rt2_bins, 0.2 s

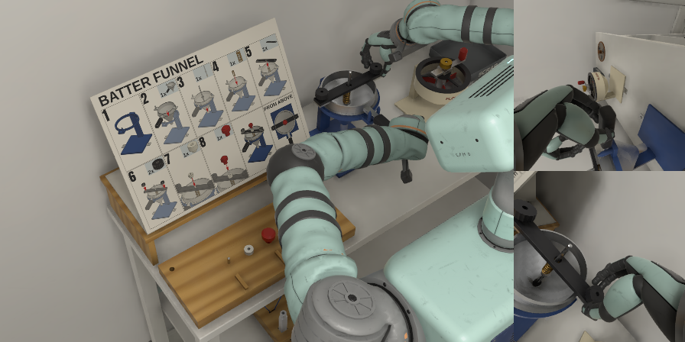R 596 -346 219, -1 -1 -100, 100 8 -1, 31, tips 12 18 104, 20 61 105, 6 61 105. L 444 -269 186, 71 0 -70, 0 100 0, 18, tips 12 -24 104, 17 -54 105, 4 -55 105. Base. Camera -239 542 1230, 55 -37 -75, -57 -82 -1

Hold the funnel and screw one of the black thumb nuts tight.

0 128 128 129 126 129 207 159 128 128 128 128 128 128 128 128 128 128 128 128 128 128 128 243 128 128 128 128 128 128 128 128 128 128 128 128
